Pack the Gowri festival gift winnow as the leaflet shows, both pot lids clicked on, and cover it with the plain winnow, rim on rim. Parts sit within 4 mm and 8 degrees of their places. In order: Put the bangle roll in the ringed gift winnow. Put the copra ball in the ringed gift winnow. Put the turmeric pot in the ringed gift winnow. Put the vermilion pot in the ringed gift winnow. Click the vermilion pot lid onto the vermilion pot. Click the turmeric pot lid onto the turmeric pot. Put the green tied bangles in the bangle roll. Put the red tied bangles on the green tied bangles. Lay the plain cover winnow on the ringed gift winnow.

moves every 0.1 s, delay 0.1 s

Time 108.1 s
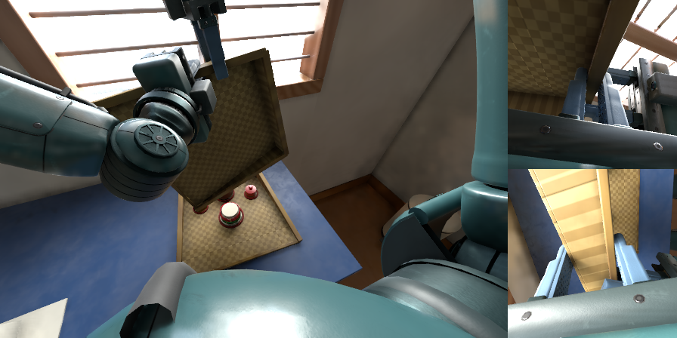C545 R486532343520598502544494410045e540480304 L476528337501494600482402494018e419486263

hold
R500498500500500500500
L500500500
L499500497
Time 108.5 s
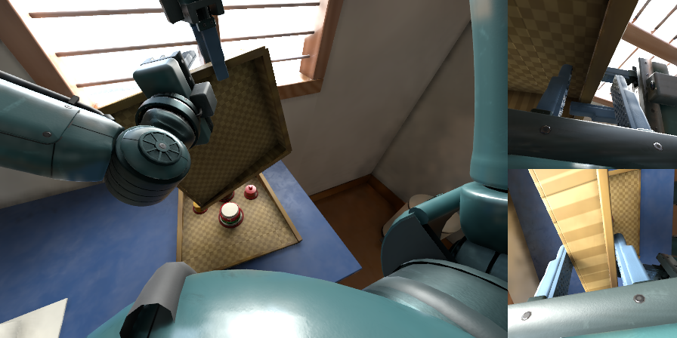C545 R486532343521598504544494410045e539480304 L476528337501493600480402494045e419487264

L497499479498499499500
R500499500500499500500 L492498461495498497500
R498495504502493501500 L481490460490496495500
R496490510504487502500 L470483470486494493500
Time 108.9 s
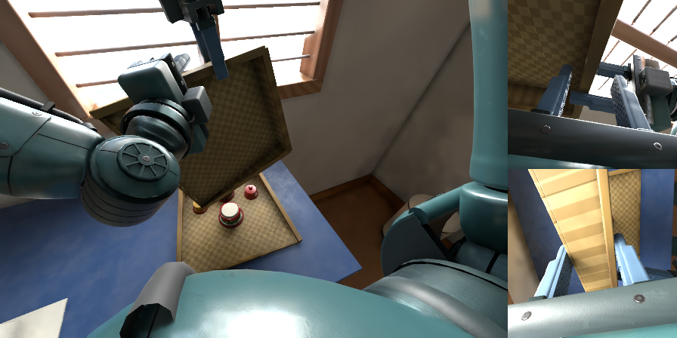C545 R485532343521598504544494411045e539480304 L475528329500497600478403497045e416484260

R495488516505484504500 L465479477484494491500
R494488518505483505500 L465478479483494491500
R497490515505483505500 L466477479483494491500
R500493509504483505500 L466477478484494491510
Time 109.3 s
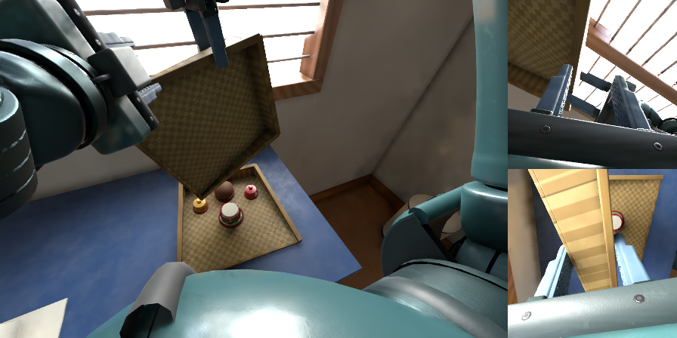C545 R484527349515598514563502423045e541480305 L461520318492520598466407516045e401481238

R503495504504482506500e522496499 L465480477484495491500
R504497502504482506500e526496499 L464485477483495491513e473522467
R505499500503482507500e529499501 L463497476483494491500e473529480
R506501500502482507500 L463511476483494491508e475532486
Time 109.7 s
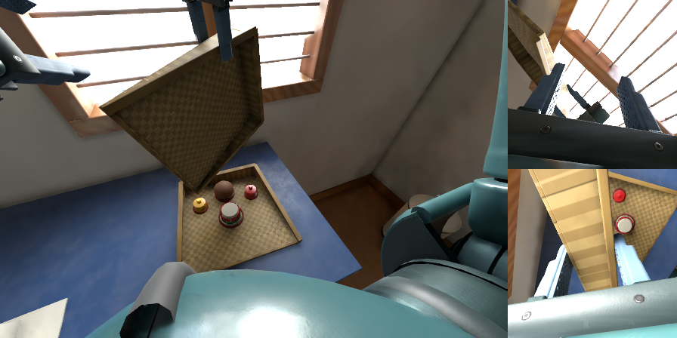C545 R484526352502597523581512443045e550479305 L446511308489543589453419534063e388488219

R507503499502483507500 L469527479483494492500
R507504498503483508500 L477540483483494492508
R508506498502483509500 L485548488483493492500
R509507498501483509500 L491550491483493492509
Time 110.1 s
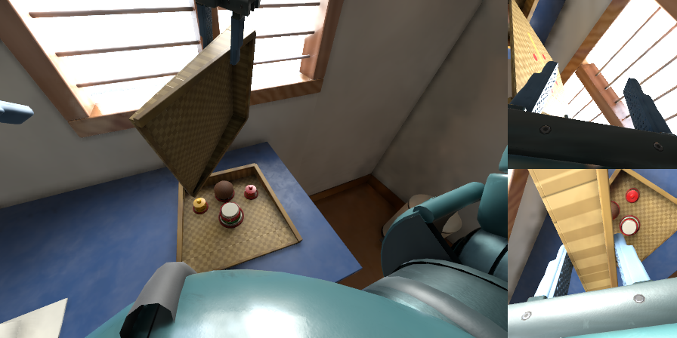C545 R487527351485596525591523467045e563481306 L433521299489565575440436547079e379500214

R508509497500483509500 L495551493483494492500e495510507
R508510497500483509500 L497550493483494491508e496509508
R508511496499483510500 L498550493483494491500e496510511
R509513497499484511500 L499550494483494491508e495511513
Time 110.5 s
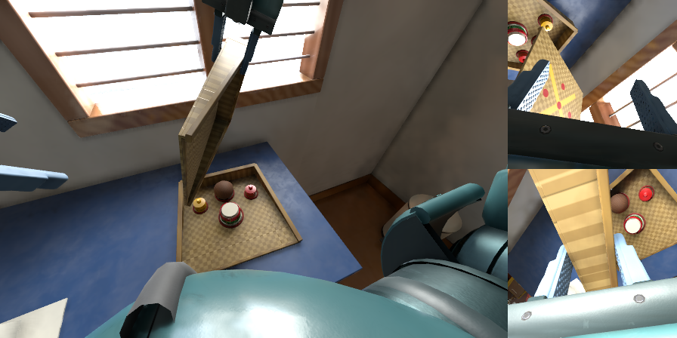C545 R490531350467592519593535491045e577489310 L430542295493583556428457554095e377505217

R508515497498484511500 L500550494483494491500e496512515
R508517497497484511500 L500549494484494491507e496513514
R507520497497485512500 L499548494484495491500e497514514
R507523497497486512500 L499548494484495492500e497515515
